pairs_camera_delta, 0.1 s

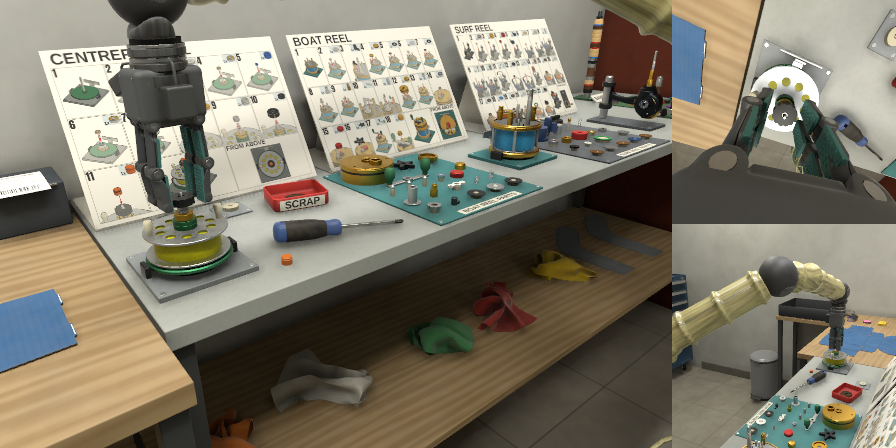R -197 -44 634, 3 92 39, 75 -28 60, 39. Base. Camera 313, -3 -92 -39

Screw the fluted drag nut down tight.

position x=+0 y=+0 z=+0 rotation rx=-0.8 ry=-24.4 rz=-10.4 | base forward=+0 left=+0 turn_left=+0.0
